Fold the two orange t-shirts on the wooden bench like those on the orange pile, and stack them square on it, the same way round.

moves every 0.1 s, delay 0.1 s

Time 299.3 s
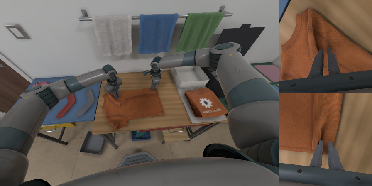C552 R530668390500600500488500599014e593562346 L455668368500600500564500577012e392591312

hold
R500499499
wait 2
R500500499
L500500499
R500501499
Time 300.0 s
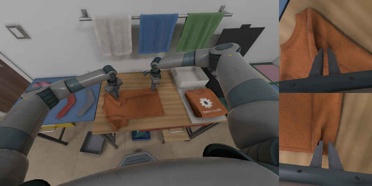C552 R530669390500600500488500599014e593562346 L455668368500600500564500577012e392591312

hold
R499501499
R499501498500500500497 L499500499
R500501497500500500496 L498500497
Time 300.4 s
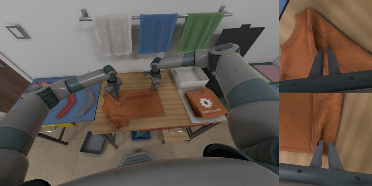C552 R530669390500600500488500599011e593562346 L455669368500600500564500577012e392591312

R501501496500500500508 L497501496500500500507
R501500495 L497501495
R500500494500500499507 L497501496500500500507
R500499494 L497500496
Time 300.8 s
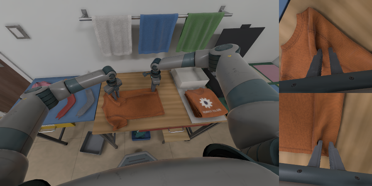C552 R530670388500600500488500599025e593563346 L454669367500600500564500577026e391591311

R500498495500500500506 L497500496500500500506
R500498495 L497501495
R501499495500500500506 L497501495500500500507
R500500495 L497501495
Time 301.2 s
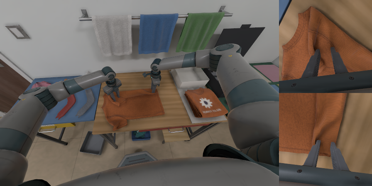C552 R530670387500600500488500599037e594562346 L453670366500600500564500577039e390592310

R500501495500500500506 L497501496500500500506
R500501495 L496501495
R501501494500500500506 L496501495500500500507
R501501494 L497501495
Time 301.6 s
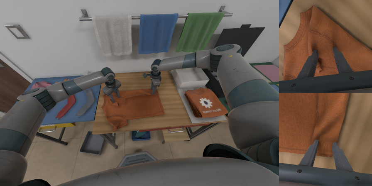C552 R531670385500600500488500599049e595563346 L452671365500600500564500577052e388592309

R500501494500500500506 L497501496500500500506
R500501494 L497502496
R500501495500500500506 L497502495500500500507
R501501495 L497502495
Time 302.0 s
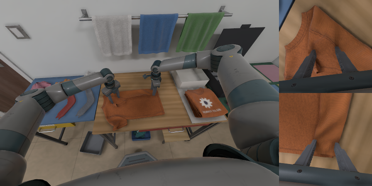C552 R531671384500600500488500599061e595563345 L451671364500600500564500577065e387592308

R501501495500500500506 L497501495500500500506
R501500494 L497500495
R500500495500500500506 L497500495500500500507
R500500496
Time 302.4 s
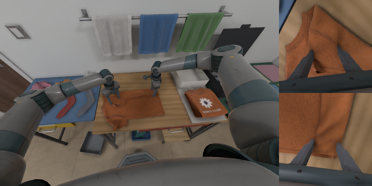C552 R531671382500600500488500599073e596563345 L450672362500600500564500577078e386593307

R500501498
R500501498 L499500499
R500501499 L499501499
hold
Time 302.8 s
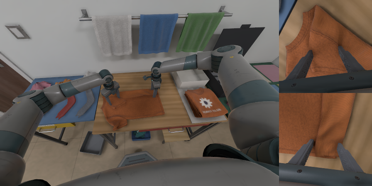C552 R531672382500600500488500599073e596563345 L450672362500600500564500577078e385593307

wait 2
R500497499 L500498499
R500494498 L500495499500500500497
R500491498 L500492499
R500489498 L500489498
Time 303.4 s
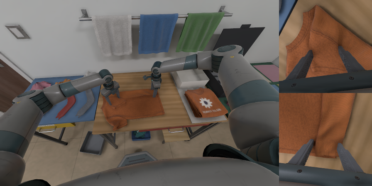C552 R531671382500600500488500599073e596563345 L450671362500600500564500577075e385592307

R500487498 L500488498
R500486497 L500487497
R500487497 L500488497
R500488496500500500496 L501488496501499500497
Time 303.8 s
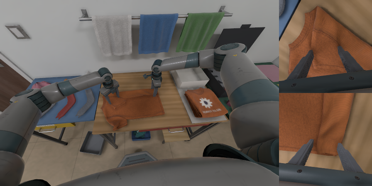C552 R531667381500600500488500599073e598560345 L450667362500600500564500577075e384591307

R501491495 L501489494501496500500
R502492492500500500494 L501489492500493500495
R503494487 L501489486500489500500
R505494481500501500495 L503489480500487500494
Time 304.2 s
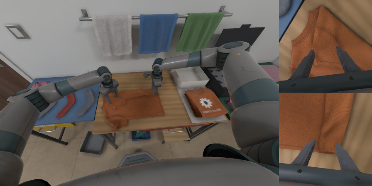C552 R532664379500600500488500599063e600559344 L450663359500600500559500581067e383590307

R507494474e513493495 L505489472500485500500
R508494469500500500495 L507489466500484500494
R510494465 L507490460499484500500
R510495460500500500494 L507490456499484500493
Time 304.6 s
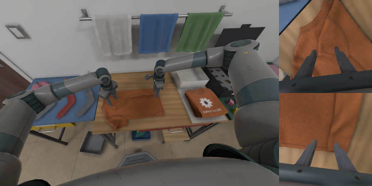C552 R534662370500600500488500599053e605556342 L452659349500600501543499590055e380591304

R512495458 L508491453499484500500
R511496457500500500495 L508491452500483500494
R511496459 L508493452500483500500
R510497461499500500494e513500492 L508494455499484500494
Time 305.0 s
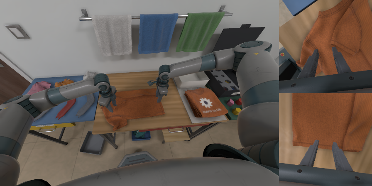C552 R538661354500600501488499599036e613556338 L455656331500600501522499598036e376594300

R509498466e512498493 L507495460499484500500
R508499470 L506497465499485500500
R506499475 L505498470499487500500
R504500480500500500496 L504500475499489500496
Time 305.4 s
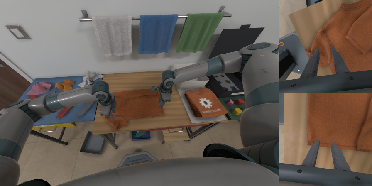C552 R541661345500600500488500599036e617557336 L457656320500600500506500600036e376598297

R503500483 L504501480500492500500
R503502485 L504503482500494500500
R502503487 L504504483500495500500
R502504488 L504504485500495500500
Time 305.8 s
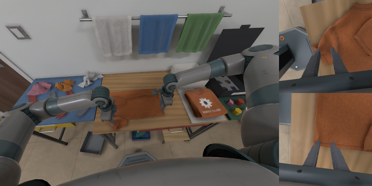C552 R542662340500600501489499599032e618558334 L458657314500600500497500600032e377601295

R501504490 L503505487500495500500
R502504491500500500497 L503506489500495500497
R501503492 L503506490500496500500
R501503494 L503505492500496500500
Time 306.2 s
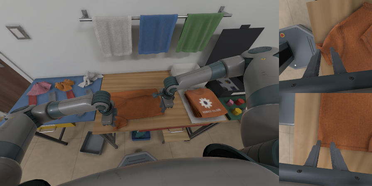C552 R543664337500600500489500599029e619559334 L460659310500600500491500600029e378604294

R500503495 L502505493500497500500
R501503496 L501505495500497500500
R500502497 L501503496
hold
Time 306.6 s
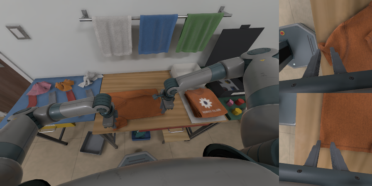C552 R543665336500600500489500599029e619560334 L460661309500600500488500599029e378606293

hold
hold
R500502499 L499503499e499505501
R500504499 L499507500
R500507499 L499512500
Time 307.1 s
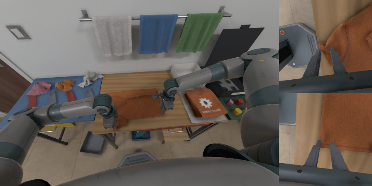C552 R543664336500600500489500599029e619561334 L460661308500600500488500599029e378607293

R499508499500499500500 L500514500
R499510499 L500516499
R499510499 L500516499
R500508499 L500514499
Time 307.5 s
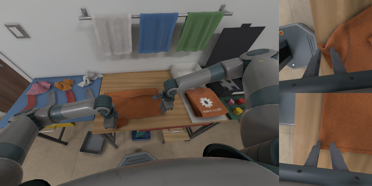C552 R543667336500600500488500599029e619562334 L460665309500600500488500599029e378608291

R500507499 L500512500500501500500
L500507500500501500497
R499502499 L500503499
hold
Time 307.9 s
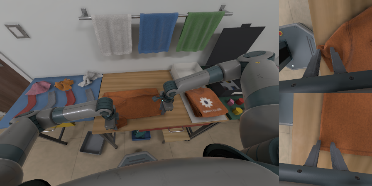C552 R543669336500600500488500599029e618563334 L460669309500600500488500599026e378609290

hold
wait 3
L500500499500500500503
R500501499 L500501499
R500502499 L500502499
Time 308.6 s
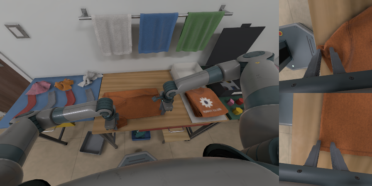C552 R543669336500600500488500599029e618563334 L460669309500600500489500599029e378609290

R500503499 L499502499500500500497
R500502499 L499503499
R500502499500500500497
R500502499 L500503499
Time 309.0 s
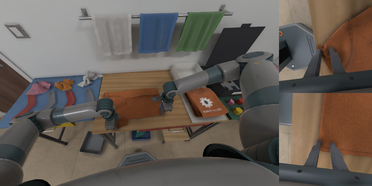C552 R543671336500600500488500599029e618564334 L460670309500600500489500599026e378610290

R499502499 L500502499
R499503500 L500503500
R499503501 L500502501500500499503
R499502502500500500497 L499501502500500499497
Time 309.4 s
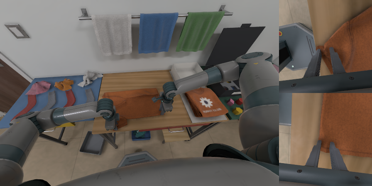C552 R542671337500600500488500599026e618565335 L460671309500600500489500599027e378610290

R499502503 L499501503
R500502503500500500494 L499501504500500500490
R500502503 L499502504
R500502503500500500495 L499502504500499500493
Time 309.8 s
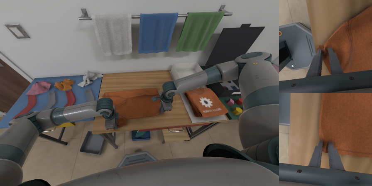C552 R542671338500600500488500599017e617564335 L460671310500600500489500599019e378610290

R500501505 L499501504
R500502504500500500494 L499501504500500500494
R500502503500500500494 L499502503500500500494
R500502501500500500495
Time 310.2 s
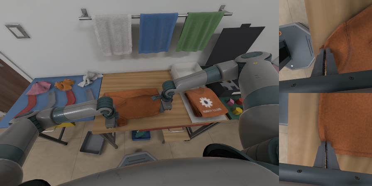C552 R542671339500600500488500599004e617564335 L460671312500600500488500599005e378609291

R500501500 L500502500
L500501500
hold
R501502500
hold
L500502499
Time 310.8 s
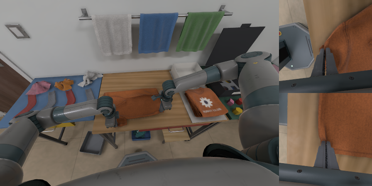C552 R542671339500600500488500599002e617564335 L460671312500600500488500599005e378609291

hold
hold
hold
hold
L500501500
hold
L500502500
hold
hold
hold
hold
L500501499
hold
hold
L500502500
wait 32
R500498500499500499500 L500494501
R500494500498500499500 L499487502499500500500
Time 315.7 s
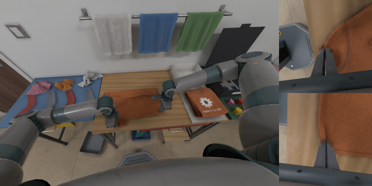C552 R542671339500600500488500599002e617564335 L460670312500600500488500599004e378609291

R500491501497500499500 L499481504498500500500
R500489501496500499500 L499479505497500500495
R500489501496500499500 L500478506497500499500
R500490501495500499500 L499477508497500499500
